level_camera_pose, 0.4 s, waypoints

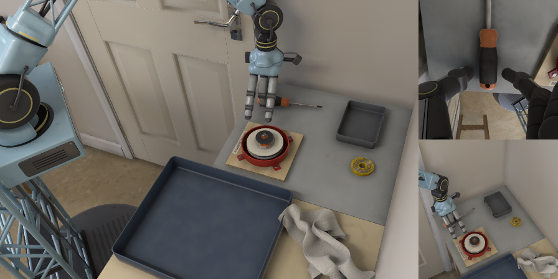R 58 905 974, -3 99 -12, -30 -12 -94, 46, tips 0 -36 176, 30 122 159, 0 34 178, -30 124 158. Base. Camera 936, -11 74 66, 99 14 0
R514726493497599488470488406046t500500500i500500500m500500500r500500500 B500500500

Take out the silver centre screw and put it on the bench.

R514709491498599488478488403047t500499500i500503497
